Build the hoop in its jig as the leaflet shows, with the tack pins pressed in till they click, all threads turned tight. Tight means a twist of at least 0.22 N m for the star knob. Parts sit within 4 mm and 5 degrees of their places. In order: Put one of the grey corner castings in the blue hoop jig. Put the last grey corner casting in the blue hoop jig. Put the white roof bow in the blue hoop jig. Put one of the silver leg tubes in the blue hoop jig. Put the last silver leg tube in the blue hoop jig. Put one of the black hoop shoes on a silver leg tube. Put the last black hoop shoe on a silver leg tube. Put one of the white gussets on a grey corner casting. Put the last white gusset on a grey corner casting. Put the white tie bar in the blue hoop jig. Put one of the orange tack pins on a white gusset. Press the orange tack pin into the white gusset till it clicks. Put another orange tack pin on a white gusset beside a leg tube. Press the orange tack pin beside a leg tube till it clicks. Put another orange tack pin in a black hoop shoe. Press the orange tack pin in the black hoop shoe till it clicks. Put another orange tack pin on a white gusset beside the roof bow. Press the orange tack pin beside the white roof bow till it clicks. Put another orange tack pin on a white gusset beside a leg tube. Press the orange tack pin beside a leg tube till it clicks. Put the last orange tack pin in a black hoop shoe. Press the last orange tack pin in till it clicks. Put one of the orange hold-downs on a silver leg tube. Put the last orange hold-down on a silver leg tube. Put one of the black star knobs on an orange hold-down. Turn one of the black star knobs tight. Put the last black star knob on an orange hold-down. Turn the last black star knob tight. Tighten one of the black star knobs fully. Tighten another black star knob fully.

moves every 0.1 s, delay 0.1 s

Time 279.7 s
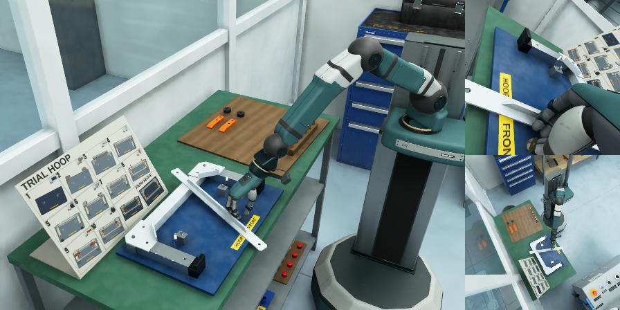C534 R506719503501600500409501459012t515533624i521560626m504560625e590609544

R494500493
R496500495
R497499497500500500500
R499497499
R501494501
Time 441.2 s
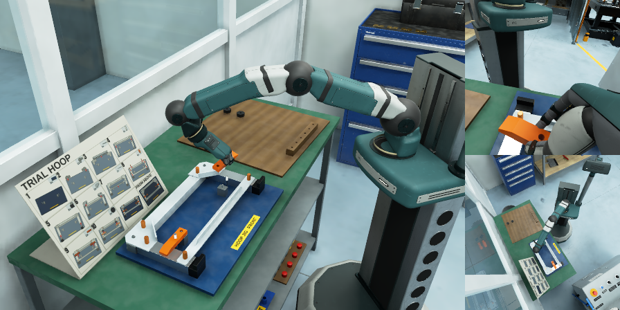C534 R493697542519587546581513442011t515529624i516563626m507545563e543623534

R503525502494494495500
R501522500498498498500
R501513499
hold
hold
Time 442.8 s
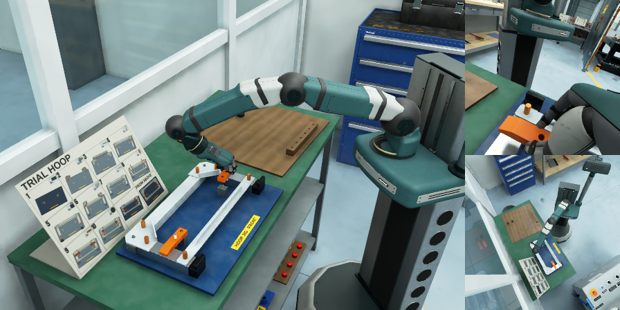C534 R494707542520591537589499454011t515529624i516563626m507545563e541630535

hold
R500500500
R500502500
R500504500
R500505500
R500505500
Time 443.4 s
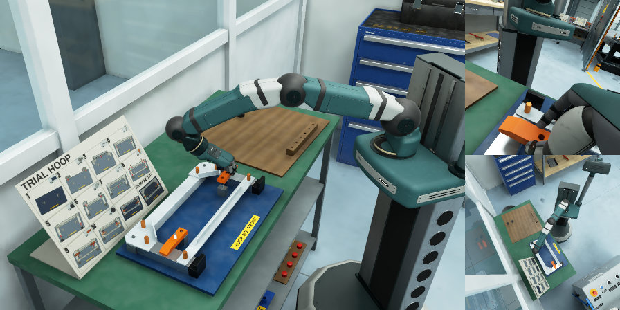C534 R494709542520591537589499454011t515529624i516563626m507545563e541631535

R500505500
R500505499
R500504499
R501504500
R501504500
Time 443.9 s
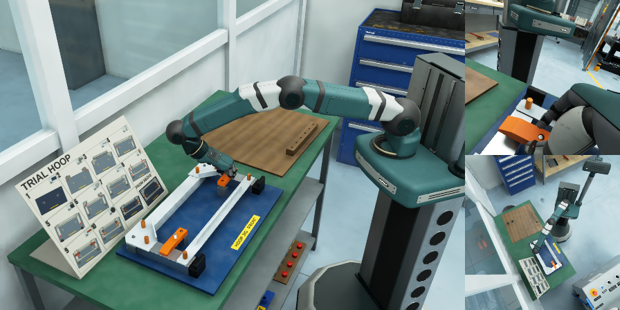C534 R494711542520591537589499454011t515529624i516563626m507545563e540633535

R500505500
R500505500
R500505500
R500504500
R500503500
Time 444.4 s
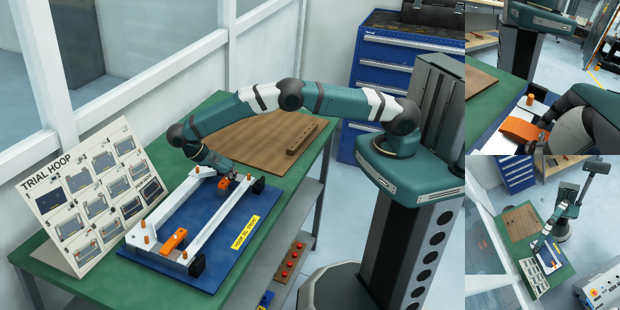C534 R494714542520591537589499454011t515529624i516563626m507545563e540635535

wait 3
R500500500t502514496i502485495
Rt500499500i500499500
Rt500498500i500502500
Rt500496500i500504500
Rt500491499i500511499m500500502
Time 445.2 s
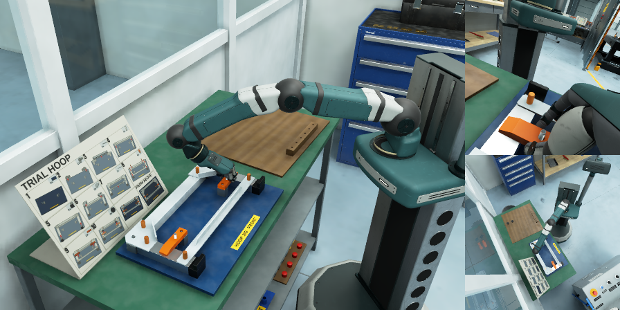C534 R494715542520591537589499454014t515526625i515566626m507545563e540635535

Rt500488500i500513499m500498506
Rt500493500i500508499m499498507
Rt500498500i500502500m499499507
Rm499500505
Rm500500504
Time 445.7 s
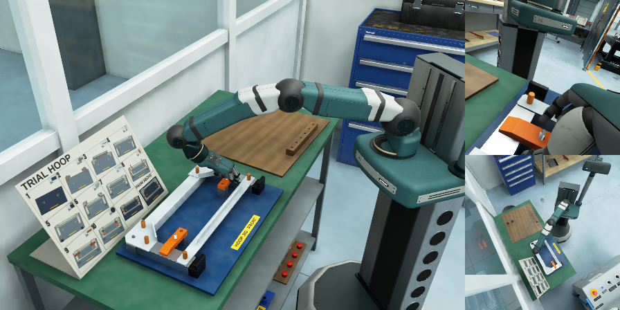C534 R494715542520591537589499454028t515517624i515577625m506543570e540635535

R500495500t500501500i500499500
R500486500
R500473501500500501500
R500461502501501501500
R497461509504506503500
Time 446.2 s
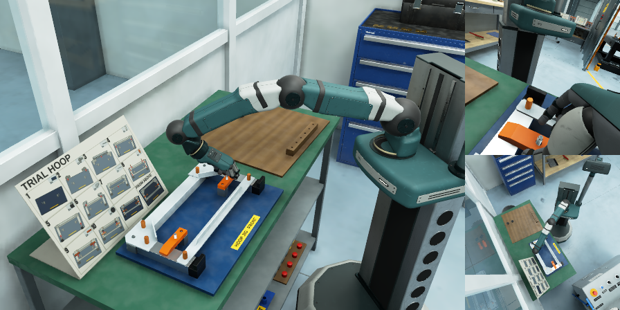C534 R494709542519591537589500454026t515518624i515575626m506543574e541631535

R492473521509515507500
R489486531513522511500
R488495535514525512500
R489499534514525511500
R490501534513526511500
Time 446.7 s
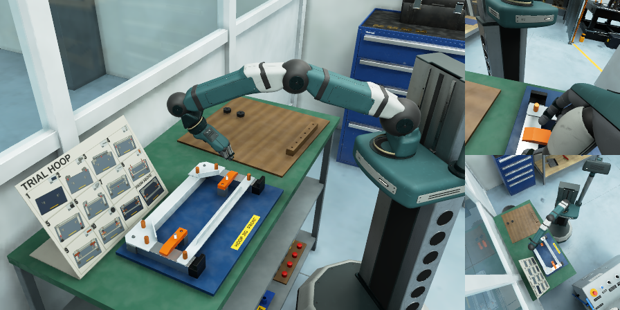C534 R490697556519586547568524430026t515518624i515575625m506543574e544623544

R491501535512526511500
R492500536512526511500
R493500536511527511500
R494500537511527510500
R495500537510527510500
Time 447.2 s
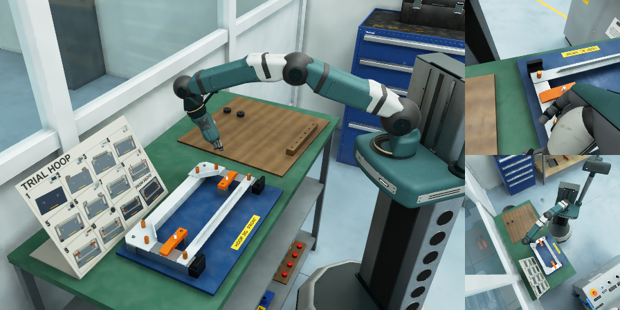C534 R485697575528579554522549416026t515518624i515575625m506543574e546621554

R496500538509527510500
R497500538509527510500
R498500538508528510500
R499500539508528511500
R501500540507528511500
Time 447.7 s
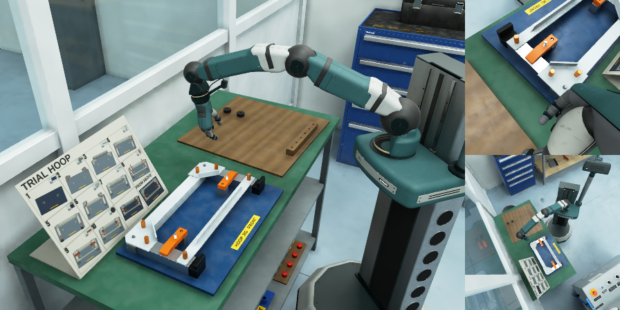C534 R484697595541577549471561427026t515518624i515575625m506543574e550618564

R502499540506528510500
R503499540506528510500
R504499541506528511500
R506499541505528511500
R508499541505528511500
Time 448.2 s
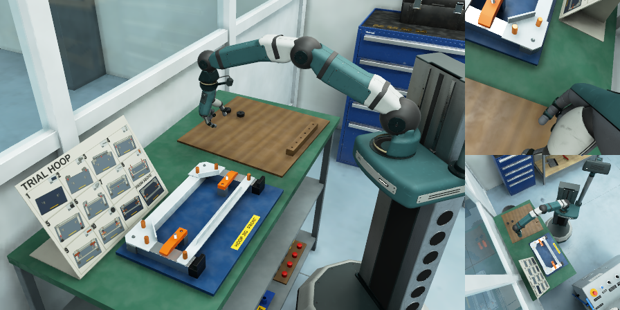C534 R485697616547581534429558460026t515518624i515575625m506543574e556615574

R509499542504528512500
R511499541504527512500
R512499541504527512500
R513499542503528513500
R515499542503528513500
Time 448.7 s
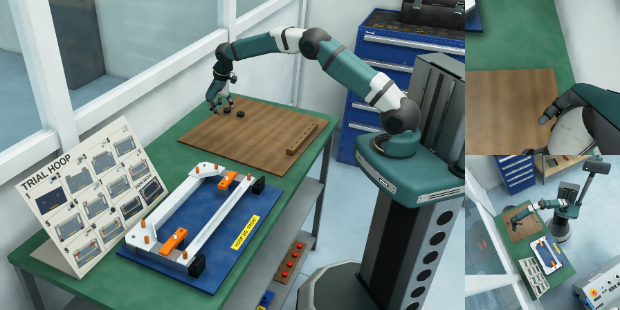C534 R490697637542590515409542505026t515518624i515575625m506543574e564611582

R517499542503527514500
R519499542503527514500
R520500542502527515500
R521500541502526515500
R523502541502526516500
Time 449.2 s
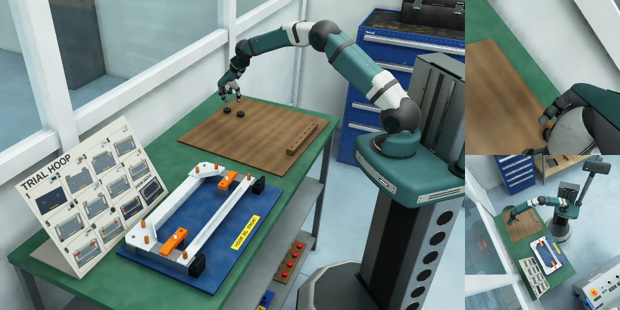C534 R498697658522598502416518551026t515518624i515575625m506543574e572607589

R525507540502526516500
R521519533502520513500
R513534520501512508500
R506540508
R503534502501501501500
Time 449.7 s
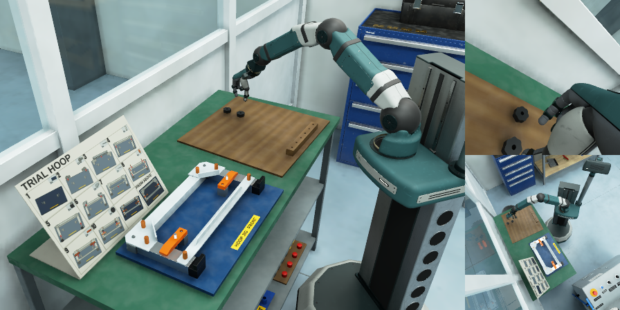C534 R506707673500600499436501577026t515518624i515575625m506543574e575612595

R501521500
R501509500
hold
hold
hold
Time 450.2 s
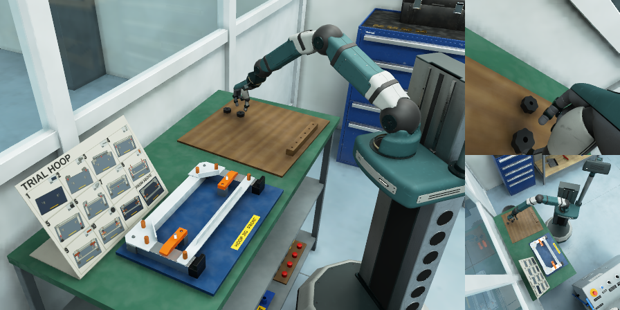C534 R506714674500600500436500577026t515518624i515575625m506543574e575614596

R498506500
R497513500
R498517500
R500516499
R500512499500500500500
R500508500
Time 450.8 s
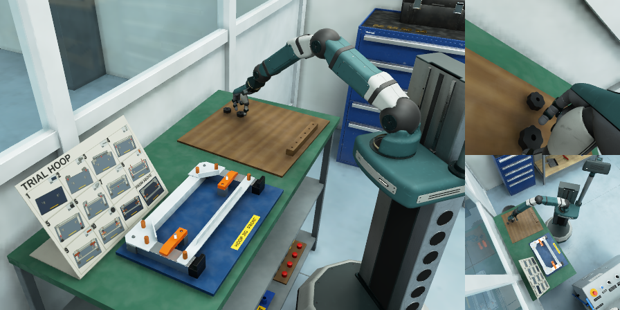C534 R505721674500600500436500577026t515518624i515575625m506543574e573619598

R500504500
hold
hold
hold
Rt500504500i500495500
hold
